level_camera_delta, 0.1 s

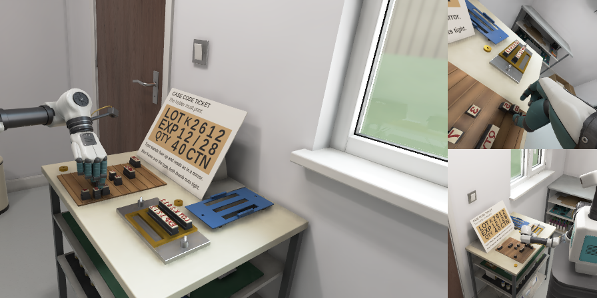R -312 402 773, 0 100 0, 67 0 -75, 21, tips 15 22 124, 16 72 126, 7 43 74, -10 40 66, -21 39 60. Base. Camera 458, 4 33 94, 99 -11 0

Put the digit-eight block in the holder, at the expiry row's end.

R499512498500502500489t500509500i500490500m500500500r500500499l500500500 B500500500
